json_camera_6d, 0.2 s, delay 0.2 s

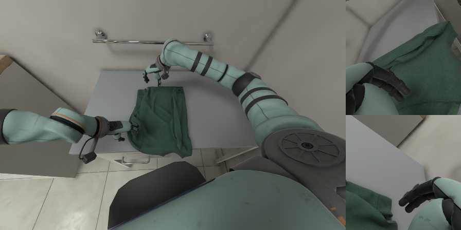R -100 -163 581, -5 52 85, -92 -36 16, 53, tips 13 7 105, 18 72 105, 4 72 105. L -173 82 453, -5 52 85, -82 46 -33, 36, tips 13 -15 104, 18 -63 105, 3 -64 105. Base. Head -22 52. Camera 733, 5 -51 -86
{"right": {"position": [-0.100, -0.163, 0.581], "rotation": [-0.393, 0.774, -0.497, -0.918, -0.362, 0.163], "gripper": 0.053, "thumb": [0.013, 0.007, 0.105], "index": [0.018, 0.072, 0.105], "middle": [0.004, 0.072, 0.105]}, "left": {"position": [-0.173, 0.082, 0.453], "rotation": [0.565, 0.720, -0.403, -0.823, 0.463, -0.328], "gripper": 0.036, "thumb": [0.013, -0.015, 0.104], "index": [0.018, -0.063, 0.105], "middle": [0.003, -0.064, 0.105]}, "base": [0.000, 0.000, 0.000], "head": [-0.380, 0.900]}

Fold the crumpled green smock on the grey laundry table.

{"right": {"position": [-0.150, -0.147, 0.612], "rotation": [-0.381, 0.784, -0.491, -0.923, -0.352, 0.154], "gripper": 0.054, "thumb": [0.013, 0.006, 0.104], "index": [0.018, 0.072, 0.105], "middle": [0.004, 0.072, 0.105]}, "left": {"position": [-0.174, 0.095, 0.474], "rotation": [0.566, 0.720, -0.402, -0.823, 0.464, -0.328], "gripper": 0.036, "thumb": [0.012, -0.015, 0.104], "index": [0.018, -0.063, 0.105], "middle": [0.003, -0.064, 0.105]}, "base": [0.000, 0.000, 0.000], "head": [-0.377, 0.900]}
